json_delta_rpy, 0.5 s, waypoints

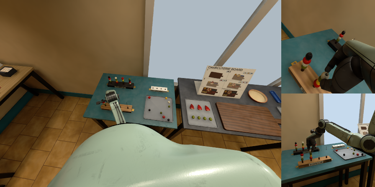R 618 76 138, 1 13 -99, 100 -7 0, 10, tips 20 35 148, 21 75 150, 8 53 76, -13 51 67. Base. Camera 97 -24 927, 53 -19 -83, -34 -94 0

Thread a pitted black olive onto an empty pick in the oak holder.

{"arm": {"position": {"x": -23.2, "y": -49.8, "z": 48.9}, "grip": 0.15, "thumb": {"thumb_x": 0.0, "thumb_y": -4.6, "thumb_z": 0.0}, "index": {"index_x": -1.0, "index_y": 6.7, "index_z": 0.0}, "middle": {"middle_x": 0.0, "middle_y": -0.5, "middle_z": 8.5}, "ring": {"ring_x": 0.1, "ring_y": -2.4, "ring_z": 10.8}}}
